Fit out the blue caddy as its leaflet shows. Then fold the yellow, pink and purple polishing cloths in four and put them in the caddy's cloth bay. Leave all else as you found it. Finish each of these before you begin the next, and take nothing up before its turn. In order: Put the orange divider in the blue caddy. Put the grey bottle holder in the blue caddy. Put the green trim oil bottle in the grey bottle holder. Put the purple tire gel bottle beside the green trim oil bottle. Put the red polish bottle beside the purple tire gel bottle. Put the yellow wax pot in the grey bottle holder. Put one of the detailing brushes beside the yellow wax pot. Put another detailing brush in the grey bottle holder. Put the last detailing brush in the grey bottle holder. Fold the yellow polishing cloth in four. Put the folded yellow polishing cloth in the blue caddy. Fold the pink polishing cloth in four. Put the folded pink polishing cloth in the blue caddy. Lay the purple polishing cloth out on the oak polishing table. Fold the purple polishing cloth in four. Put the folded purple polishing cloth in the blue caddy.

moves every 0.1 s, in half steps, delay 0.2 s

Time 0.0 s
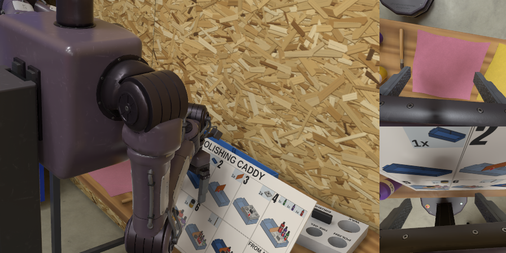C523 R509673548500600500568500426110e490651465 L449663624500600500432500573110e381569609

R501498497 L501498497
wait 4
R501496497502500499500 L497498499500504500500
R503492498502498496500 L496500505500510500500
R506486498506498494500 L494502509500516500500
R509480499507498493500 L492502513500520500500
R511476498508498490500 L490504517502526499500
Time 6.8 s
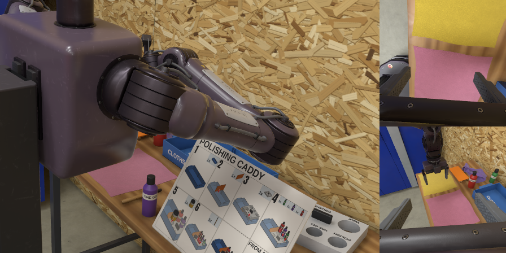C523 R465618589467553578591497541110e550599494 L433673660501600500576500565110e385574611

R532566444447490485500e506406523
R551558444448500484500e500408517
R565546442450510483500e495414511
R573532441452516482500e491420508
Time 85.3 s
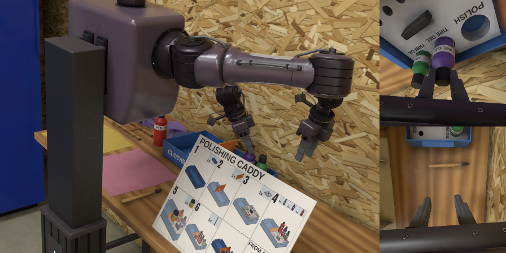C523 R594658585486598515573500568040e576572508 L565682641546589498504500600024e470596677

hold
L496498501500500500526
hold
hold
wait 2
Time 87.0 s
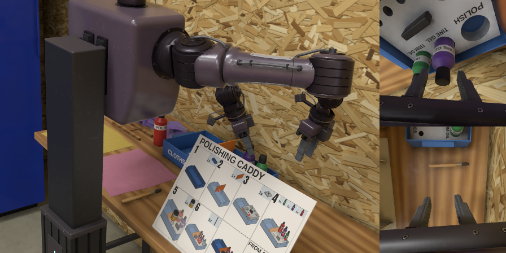C523 R594658585486598515574500568040e576572508 L565681641547588498504500600050e469595677

L473466506
L465464509500498500500
L456466518500496500500
L449472525499494503500
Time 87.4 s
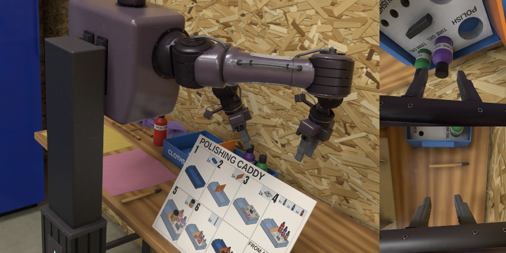C523 R594658585486598515573500568040e576572508 L560674642547588498504500600050e464592681

L443480534498492504500e457480522
L438486540498490504500
L432490546501488504500
L429492548501488504500
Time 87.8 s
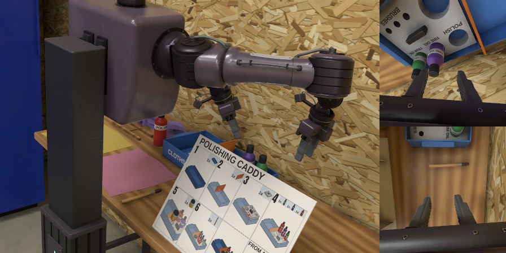C523 R594658585486598515574500568040e576572508 L549669649545589500499500600050e453588686

L429492548499490506500
L428492547499490506500
L428492547498488504500e434482509
L429492548498488504500
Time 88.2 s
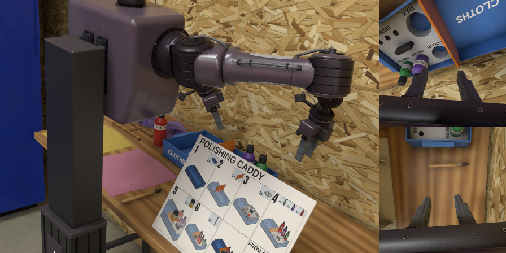C523 R594658585486598515573500568040e576572508 L534667659542591504490500600050e438587690

L429492548501488504500
L429492548501488504500
L429492548499488506500
L429492548499488506500
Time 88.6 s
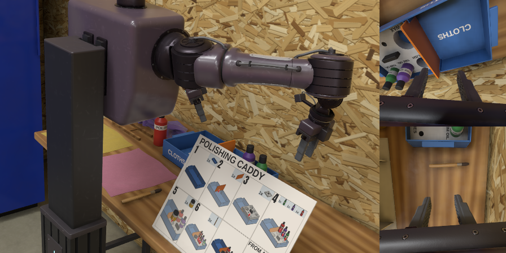C523 R594658585486598515574500568040e576572508 L518666670538592507481501598050e421584690

L428492547499488506500
L428492547499488506500
L430492547499488503500e442484479
L432494546499490503500e444486478
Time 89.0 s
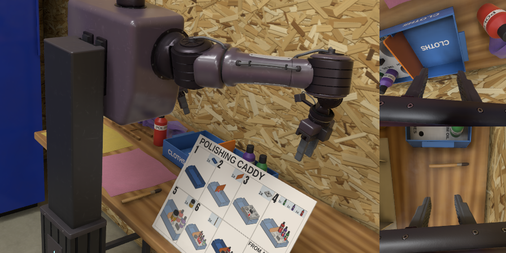C523 R594658585486598515574500568040e576572508 L502664681534594509472501596050e406582687

L438498544501490504500
L445506540499492506500
L457510536499494503500
L468516531499496503500
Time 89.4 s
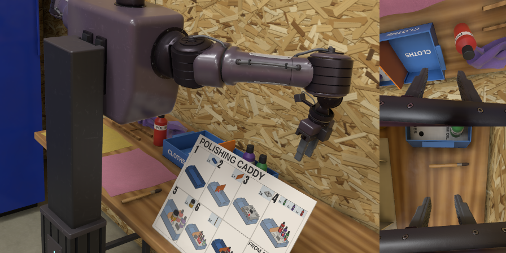C523 R594658585486598515574500568040e576572508 L488663691531595512464500593050e394580682

L480518523
L488520518
L492516513
L496510508
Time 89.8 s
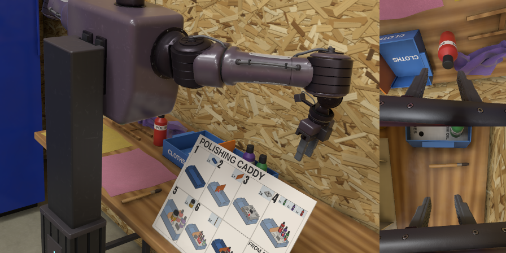C523 R594658586486598515574500568040e576572508 L482667698529595512462500593050e391581681

hold
hold
hold
hold
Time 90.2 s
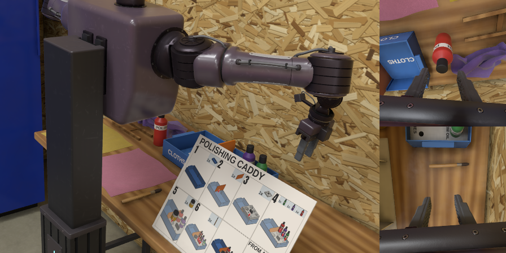C523 R594658585486598515574500568040e576572508 L482669700529595512462500593050e391581681

hold
L501498497
hold
L499498496
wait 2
L500504500
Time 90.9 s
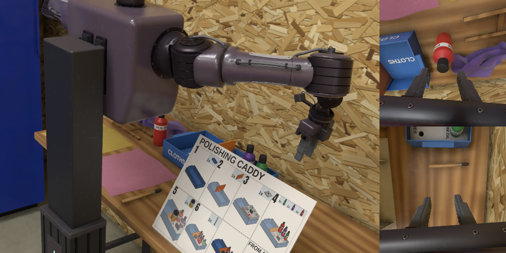C523 R594658586486598515574500568040e576572508 L482669699529595512462500593050e392581681

L501510502
L503516501
L506522501502498499497
L507528503
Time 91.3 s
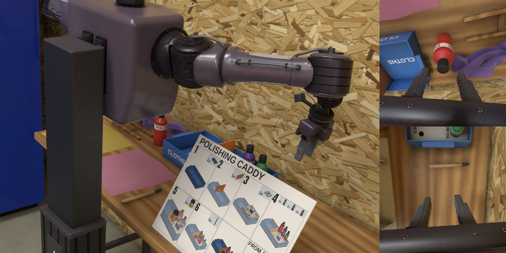C523 R594658585486598515574500568040e576572508 L482671700529595512462500592050e393581681

L507530503
L507528503
L504524502
L503518501
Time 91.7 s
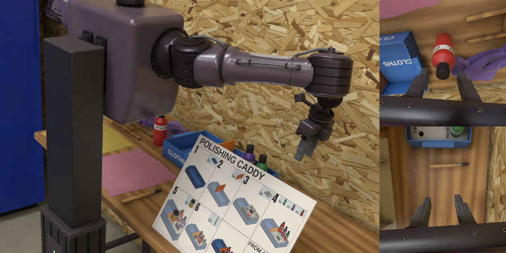C523 R594658586486598515574500568040e576572508 L484677700529595513461500592049e396583683

L503510501
L502504499
hold
hold
